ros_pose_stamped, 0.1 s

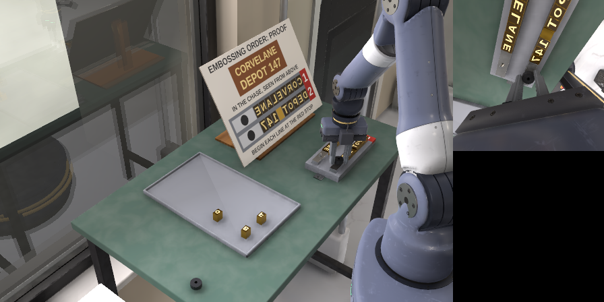R 256 -326 49, 0 0 -100, -95 -32 0, 25. Base. Camera 212 780 874, 25 -76 -60, -95 -30 -2
pose: {position: {x: 0.2561, y: -0.3260, z: 0.0486}, orientation: {x: -0.811, y: 0.585, z: -0.001, w: 0.001}}
gripper: {position: 0.0250}
base: {forward: 0.0000, left: 0.0000, turn_left: 0.000}

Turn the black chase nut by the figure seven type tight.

pose: {position: {x: 0.2570, y: -0.3261, z: 0.0492}, orientation: {x: -0.746, y: 0.666, z: -0.001, w: 0.001}}
gripper: {position: 0.0190}
base: {forward: -0.0001, left: 0.0000, turn_left: 0.000}
